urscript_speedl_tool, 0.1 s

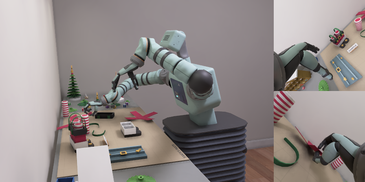R -319 476 1635, -50 85 -18, -80 -53 -27, 4, tips 15 25 91, 15 49 92, 5 36 62. L -57 230 1182, 0 100 0, 97 0 22, 81, tips 13 10 103, 18 -89 104, 3 -90 105. Base. Camera 539, -1 20 98, 100 3 0

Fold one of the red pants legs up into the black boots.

speedl(in_tool([0.001, 0.019, -0.012, -0.07, 0.01, 0.00]), a=5) # right
rq_move(255) # right
set_thumb([0.002, 0.013, 0.001]) # right
set_index([0.005, -0.015, 0.001]) # right
set_middle([0.000, 0.000, 0.000]) # right
speedl(in_tool([0.000, 0.000, 0.000, 0.00, 0.00, 0.00]), a=5) # left
rq_move(0) # left
set_thumb([0.000, 0.000, 0.000]) # left
set_index([0.000, 0.000, 0.000]) # left
set_middle([0.000, 0.000, 0.000]) # left
set_base([0.000, 0.000, 0.00])
